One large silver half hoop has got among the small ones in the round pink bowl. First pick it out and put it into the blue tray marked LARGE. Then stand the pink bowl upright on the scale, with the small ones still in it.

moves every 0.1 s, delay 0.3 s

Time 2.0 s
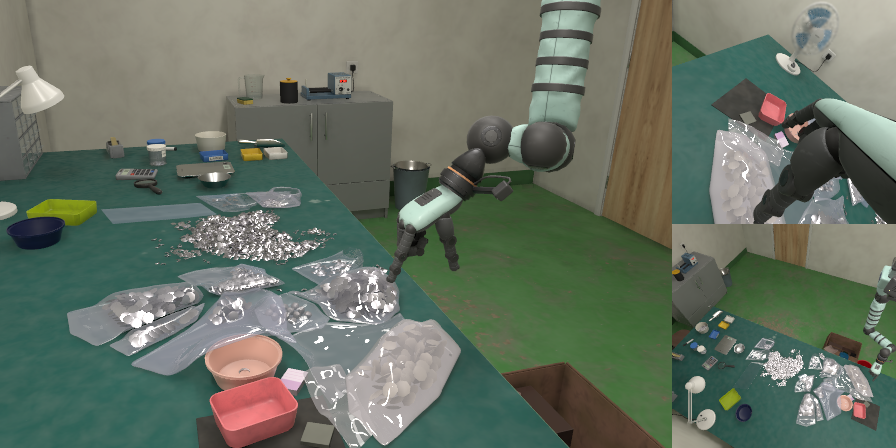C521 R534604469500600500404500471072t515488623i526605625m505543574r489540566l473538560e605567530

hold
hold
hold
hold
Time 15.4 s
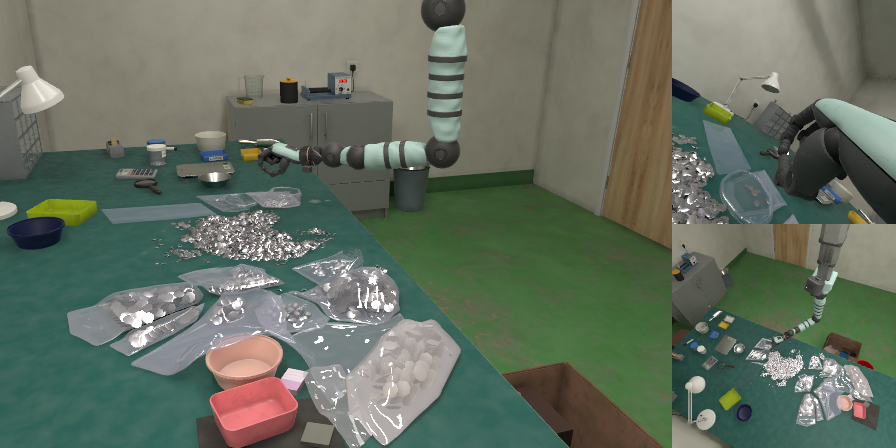C521 R442627695432571521433429521000t515539609i521552610m505544565r488542558l472539552e574600658

B500427500
B500427500
B500428500
B500429500
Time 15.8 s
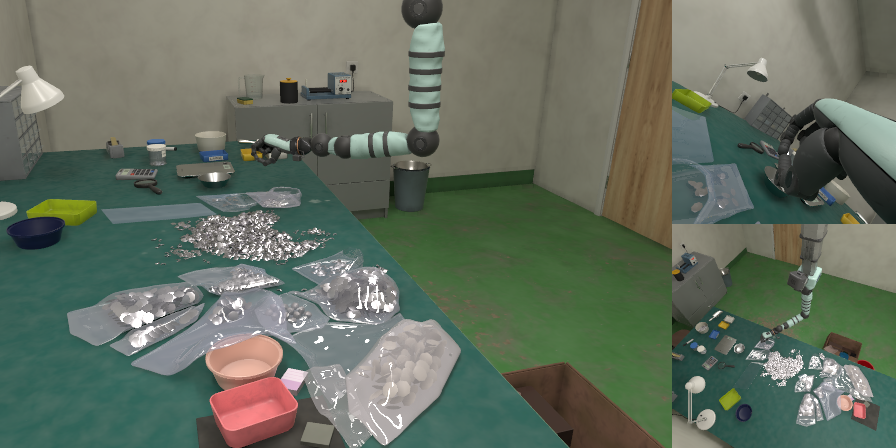C521 R431627731432571521433429521000t515539609i521552610m505544565r488542558l472539552e563600698

B500430501
B500431501
B500433500
B500435500
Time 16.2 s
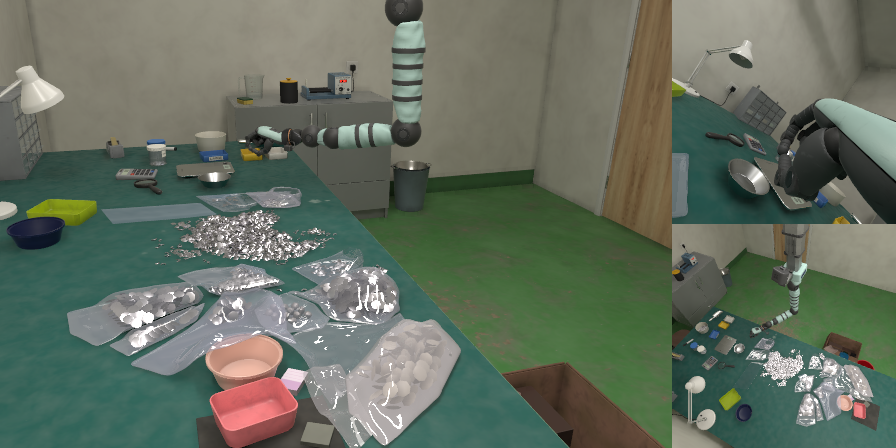C521 R423627758432571521433429521000t515539609i521552610m505544565r488542558l472539552e555600721

B500437500
B500440500
B500442500
B500445500
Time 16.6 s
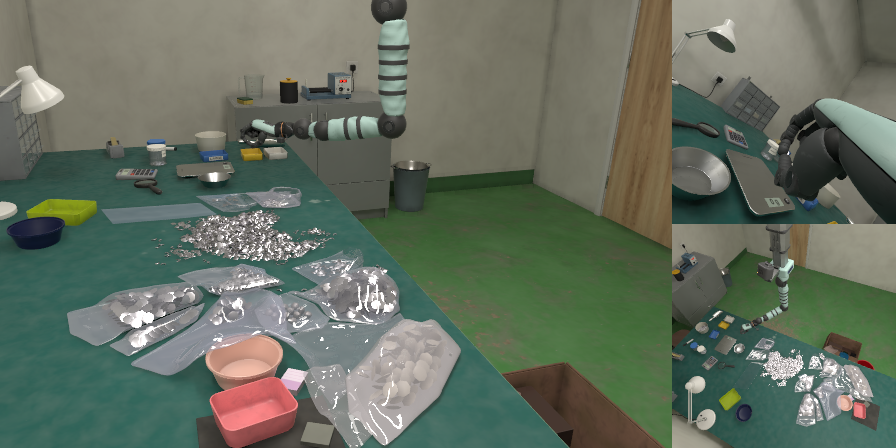C521 R414627787432571521433429521000t515539609i521552610m505544565r488542558l472539552e547600750

B500448500
B500451500
B500454500
B500457500
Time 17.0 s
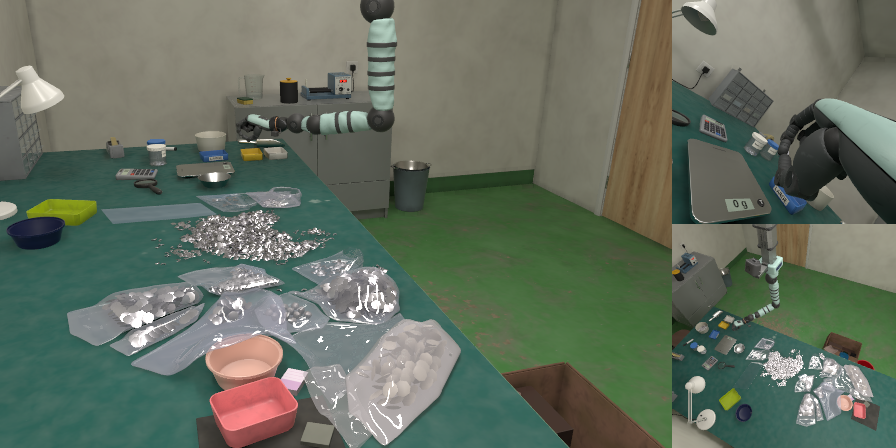C521 R407627812432571521433429521000t515539609i521552610m505544565r488542558l472539552e539600775

B500461500
B500465500
B500469500
B500473500
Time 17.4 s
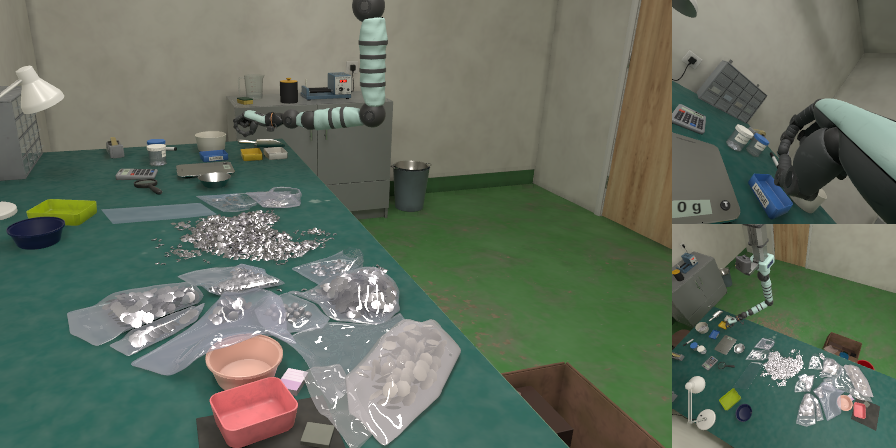C521 R401627832432571521433429521000t515539609i521552610m505544565r488542558l472539552e533600795

B500477500
B500481500
B500485500
B500489500
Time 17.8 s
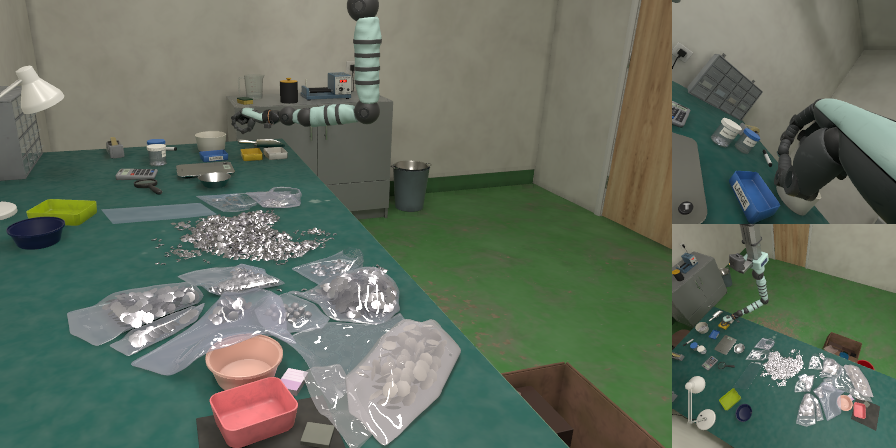C521 R396627846432571521433429521000t515539609i521552610m505544565r488542558l472539552e529600808

B500493500
hold
hold
R499501500
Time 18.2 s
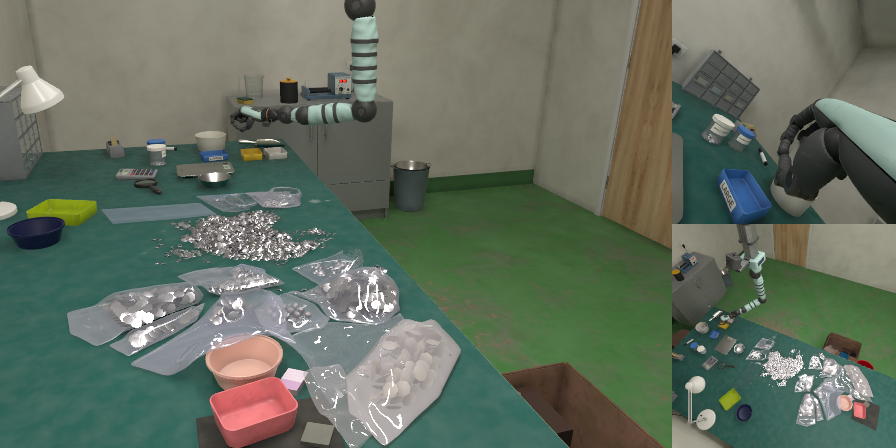C521 R394627853432571521433429521000t515539609i521552610m505544565r488542558l472539552e527600816

R495503502500499496500
R490506505500499492500
R485509508500498489500
R482512509500497486500
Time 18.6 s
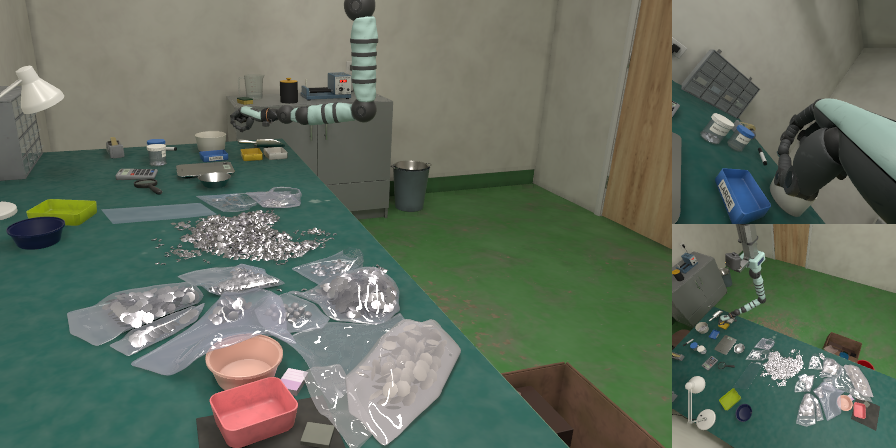C521 R394627853432571521433429521000t515539609i521552610m505544565r488542558l472539552e526600816

R479513510501497483500
R478513510501497483500
R478513511500497483500
R479514511500497482500
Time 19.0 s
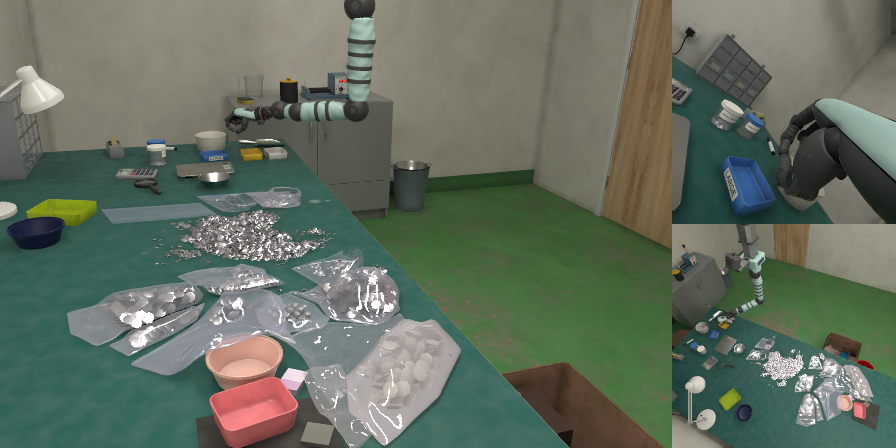C521 R388631856444581519421441518000t515539609i521552610m505544565r488542558l472539552e518601819

R478514511500497483500
R478515510500497483500
R479518510500497483500
R479520509500497484500
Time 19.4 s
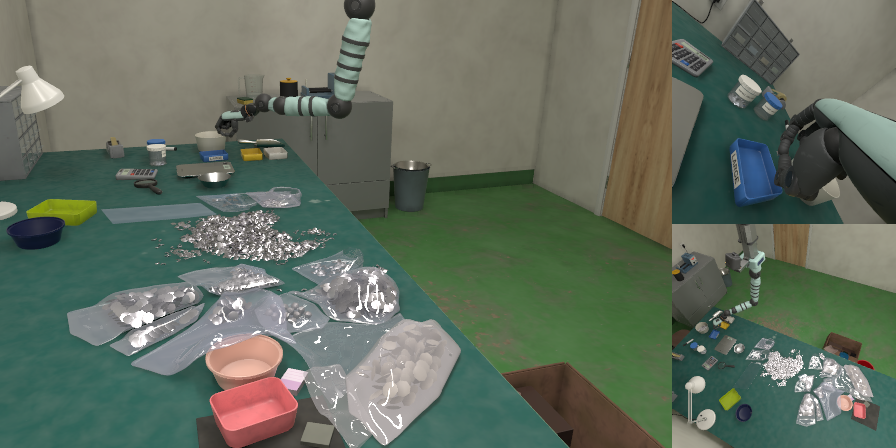C521 R380638861467593518408464514000t515539609i521552610m505544565r488542558l472539552e501598825

R484523507501497487500
R489526505501498492500
R496528502500499496500
R499525501
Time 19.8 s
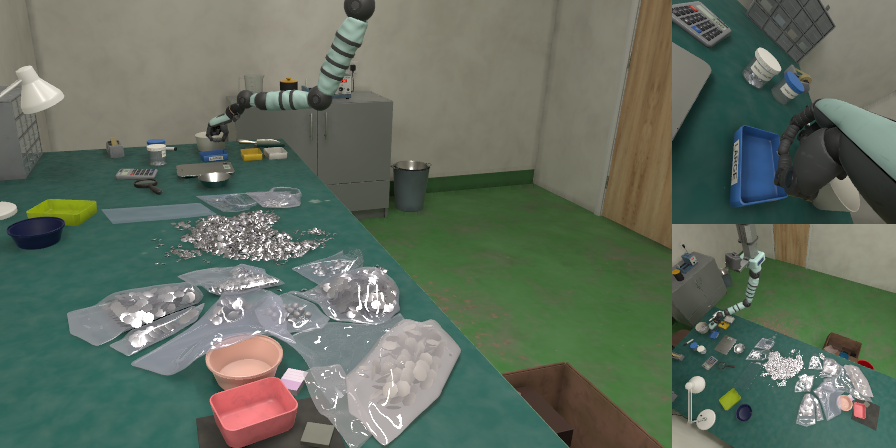C521 R370648866493598517401491508000t515539609i521552610m505544565r488542558l472539552e477589833

R500519500
R500513500
R500510500
R500509500
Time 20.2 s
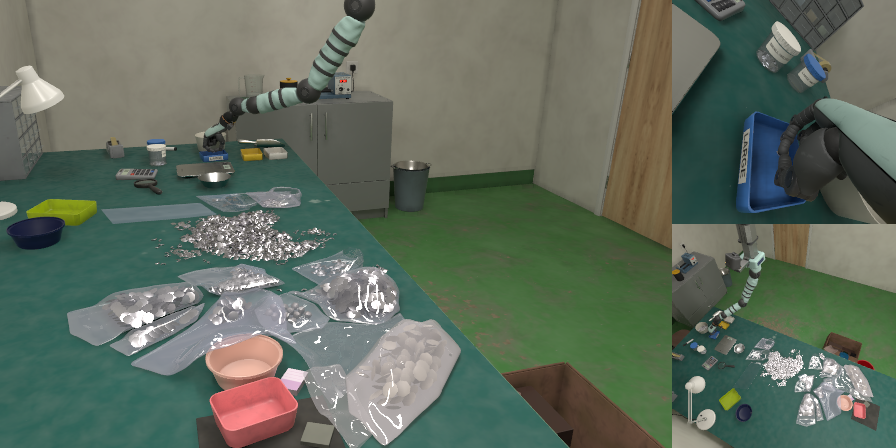C521 R368658866498598517400497507000t515539609i521552610m505544565r488542558l472539552e472586834

R500506500
hold
hold
Rt501504498
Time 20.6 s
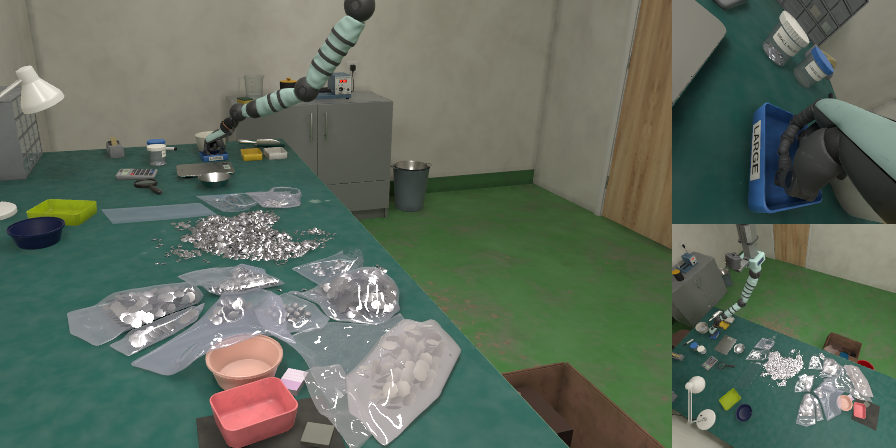C521 R368664866498598517400497507000t515539609i521552610m505544565r488542558l472539552e470584835

Rt500501499i500499499
Rt500499500i500501500
hold
Rt500498500i500501500
Ri500502500
Rt500496500i500504500
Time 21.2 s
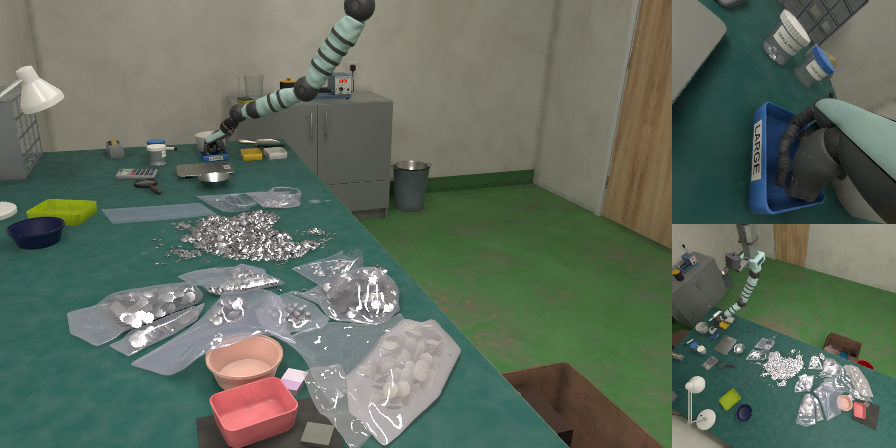C521 R368664867498598517400496507000t515539608i521552609m505544565r488542558l472539552e470584835

Rt500493501i501508501m500499503r500499502l500499502
Ri501508501m500499505r500499505l500499504
Rt501494501m500500506r500499506l500499505
R501499500t501496500m500500506r500499505l500499505
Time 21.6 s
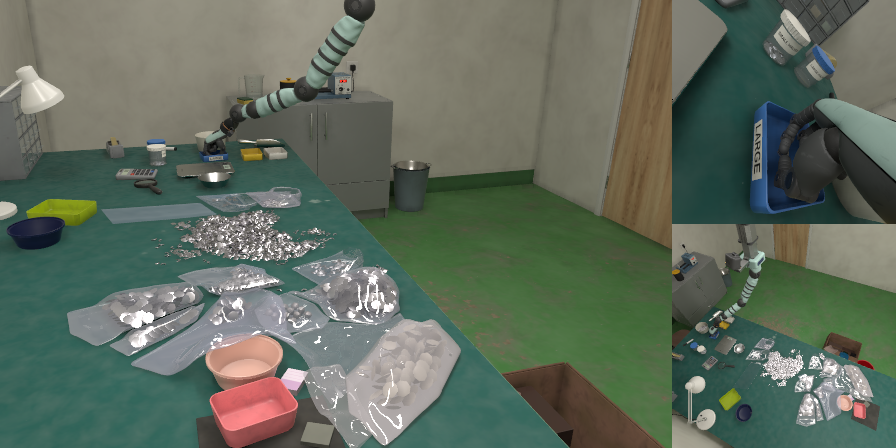C521 R368664866498598517400496507000t515537608i521554609m505544565r488542558l472539552e470584835

R501489500r500499504
R500478499t500501500i500499500m500500503
R500471498500499501500t500504500i500498500l500500501
R502468496499498502500i500497500
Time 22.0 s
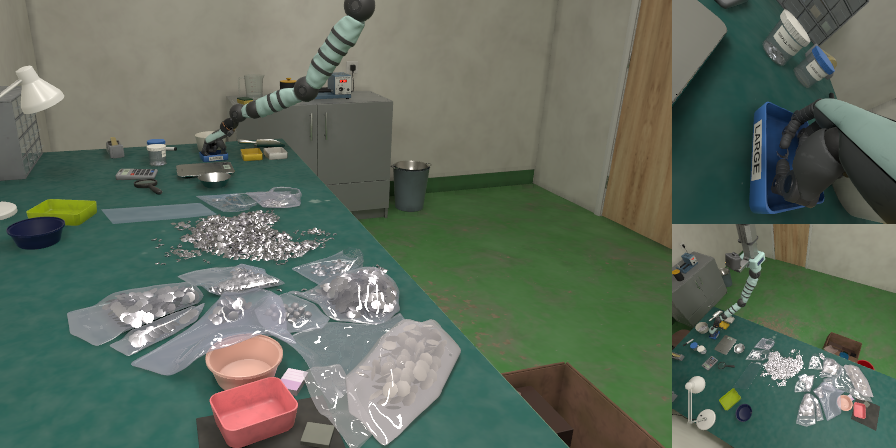C521 R368664866498598517400497507006t516531609i522561610m505544571r489540563l473538557e470584835

R507462492497495505500
R511459485496493507500
R516466473496493508500
R517476461496492508500
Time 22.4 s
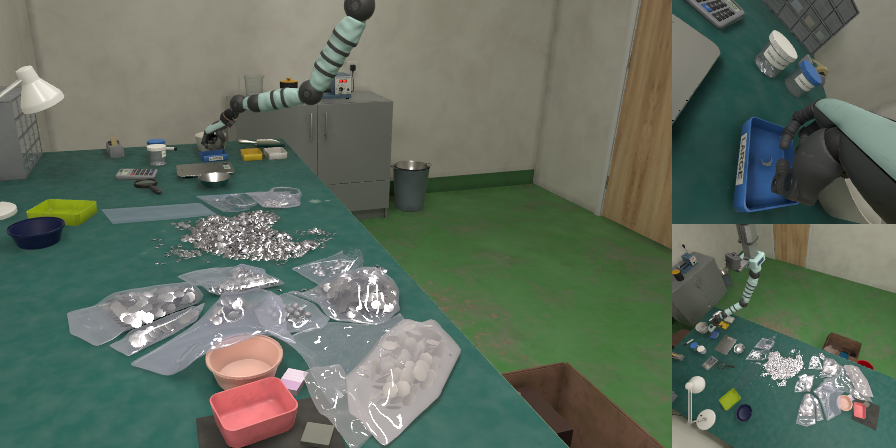C521 R369650865495599516400494504003t516534608i522559610m505544574r489540566l473538559e478589833

R519487454496492507500
R518494451496493507500
R518497449496494507500
R518497450496494507500
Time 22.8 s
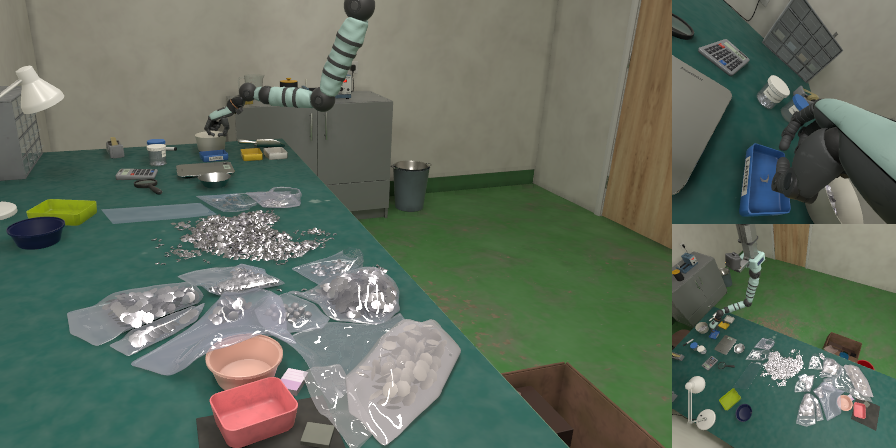C521 R375637854483598510402483495002t516534608i522558610m505544574r489540566l473538559e488594830

R517497451496494506500
R517498450496494506500
R517497450497494507500
R518497451497494507500
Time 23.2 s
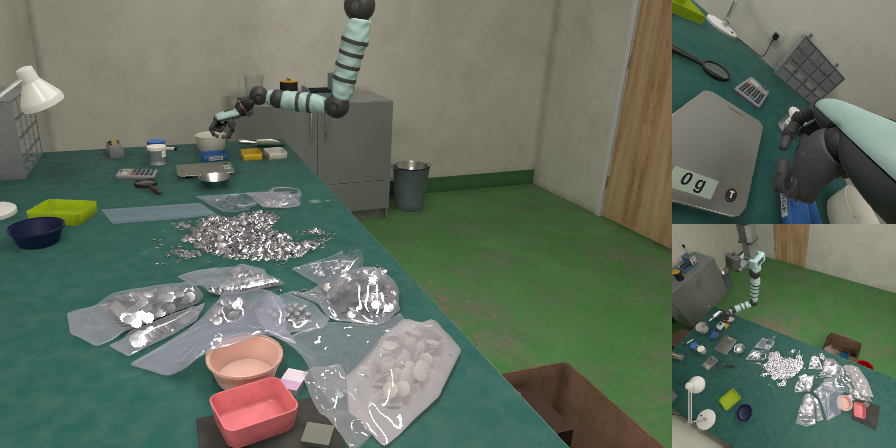C521 R383634831472596503405472486002t516534608i522558610m505544574r489540566l473538559e502599823

R518497451496494506500
R518497451496494506500
R518498451497494507500
R518497451497494507500
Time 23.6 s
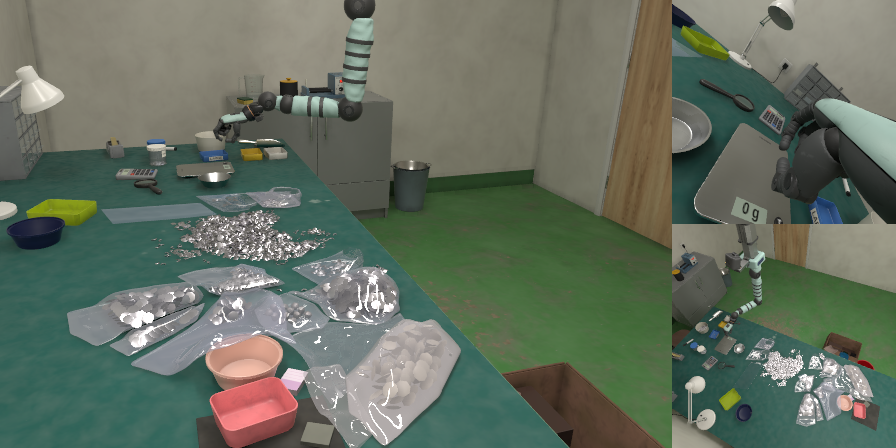C521 R390632809463593495410462479002t516534608i522558610m505544574r489540566l473538559e515600818

R517497451497494506500
R517497451497494506500
R517497451497493507500
R518498451496493507500
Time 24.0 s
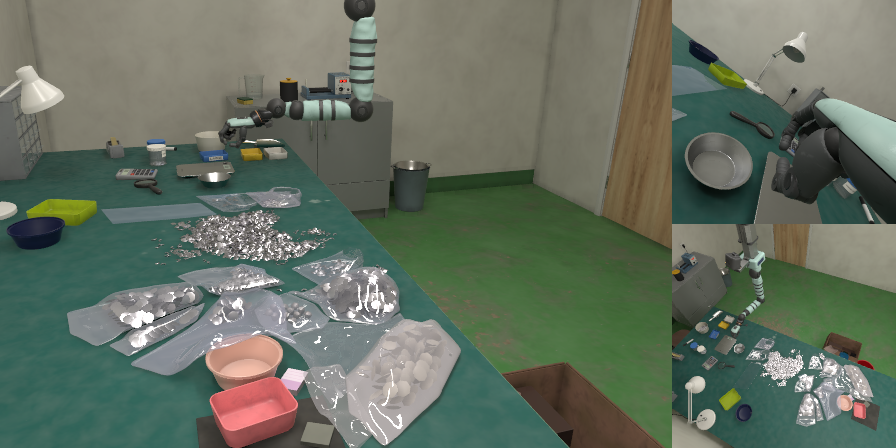C521 R398631787455588487416453474002t516534608i522558610m505544574r489540566l473538559e524601818

R517497451496494506500
R517497451497494506500
R517497450497494507500
R517497451497494506500
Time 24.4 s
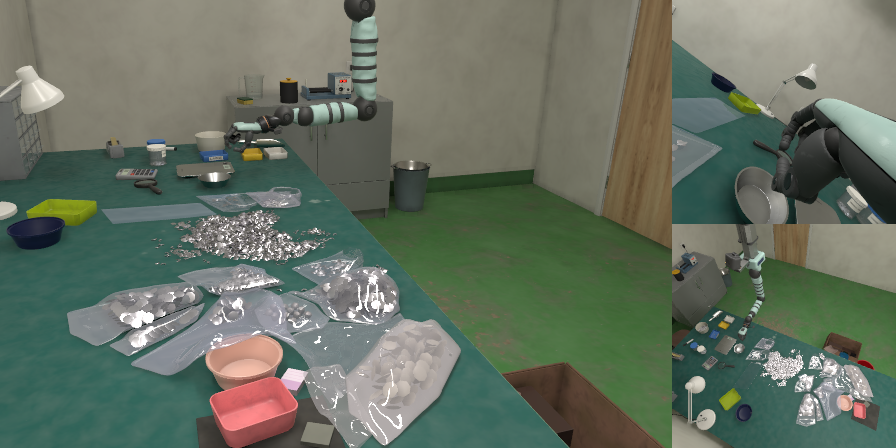C521 R406629764448582478424443468002t516534608i522558610m505544574r489540566l473538559e527600821

R516497454497494506500
R515498459497495505500
R511498470498496504500
R507499480499497503500
